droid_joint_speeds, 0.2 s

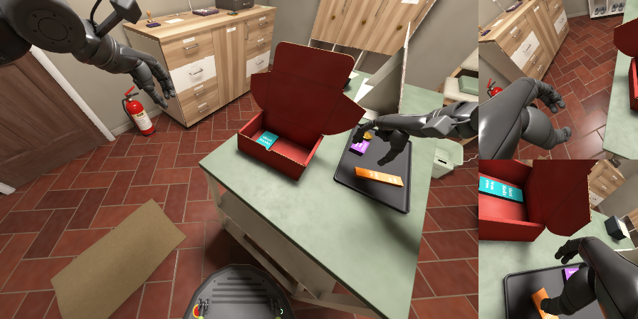R joints 103 85 -79 117 86 -66 18, 464 -361 114, 0 0 -100, 96 28 0, 69, tips 15 5 125, 24 89 125, 6 89 126, -10 40 66, -21 39 60. L joints 136 54 -106 105 91 -63 60, 548 193 219, 1 -26 -96, -100 -1 -1, 31, tips 15 -23 125, 24 -70 125, 6 -70 126, -10 -41 66, -21 -39 59. Torso joints 171. Base. Head 0 41. Camera 166 0 444, 62 0 -78, 1 -100 0

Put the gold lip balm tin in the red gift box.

[-0.15, -0.23, -0.03, -0.67, -0.21, 0.11, 0.05, 0.28, 0.000, 0.000, 0.000, 0.000, 0.000, 0.000, 0.000, 0.000, 0.000, 0.000, 0.000, 0.000, 0.000, 0.000, 0.000, 0.00, 0.00, 0.00, 0.00, 0.00, 0.00, 0.00, 0.67, 0.000, 0.000, 0.000, 0.000, 0.000, 0.000, 0.000, 0.000, 0.000, 0.000, 0.000, 0.000, 0.000, 0.000, 0.000, 0.000, 0.000, 0.000, 0.00, 0.00, 0.00]
